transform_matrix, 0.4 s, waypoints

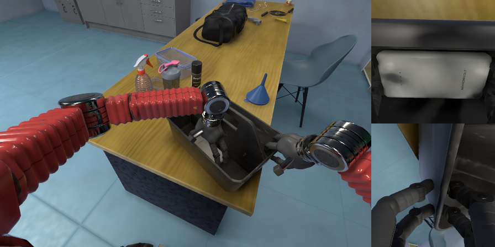R 513 -144 98, 50 17 -85, 41 82 40, 0, tips 18 -5 147, 18 9 147, -18 9 147, -18 -5 145. L 507 72 30, 0 0 -100, 55 83 0, 126, tips 18 76 145, 18 -74 146, -18 -74 146, -18 76 145. Camera 112 25 573, 66 22 -72, 31 -95 0
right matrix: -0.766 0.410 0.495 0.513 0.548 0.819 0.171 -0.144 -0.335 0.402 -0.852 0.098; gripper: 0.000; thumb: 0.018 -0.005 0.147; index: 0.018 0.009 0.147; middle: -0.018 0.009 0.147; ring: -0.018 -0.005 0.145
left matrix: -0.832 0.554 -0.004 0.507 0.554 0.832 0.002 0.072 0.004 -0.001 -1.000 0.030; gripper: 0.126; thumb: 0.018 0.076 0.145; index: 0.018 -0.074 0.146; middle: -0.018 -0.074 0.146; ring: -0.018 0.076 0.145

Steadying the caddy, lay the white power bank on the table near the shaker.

right matrix: -0.764 0.411 0.498 0.513 0.552 0.816 0.172 -0.144 -0.336 0.405 -0.850 0.098; thumb: 0.018 0.008 0.141; index: 0.018 -0.008 0.138; middle: -0.018 -0.009 0.138; ring: -0.018 0.006 0.140
left matrix: -0.832 0.555 -0.003 0.507 0.555 0.832 0.003 0.072 0.004 0.001 -1.000 0.063; gripper: 0.119; thumb: 0.018 0.054 0.150; index: 0.018 -0.037 0.152; middle: -0.018 -0.036 0.152; ring: -0.018 0.034 0.152
